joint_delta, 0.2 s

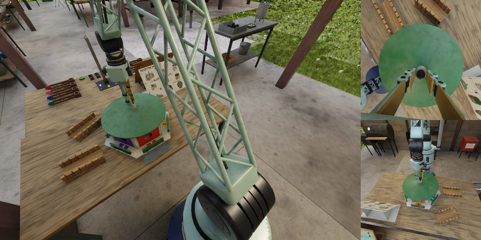R joints 0 34 107 0 40 -55, 761 6 292, 0 0 -100, 82 -57 0, 38. Torso joints 160. Base. Camera 43 162 848, 53 -40 -74, -61 -80 0

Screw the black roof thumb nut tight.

R500500500499500306500 B500500500
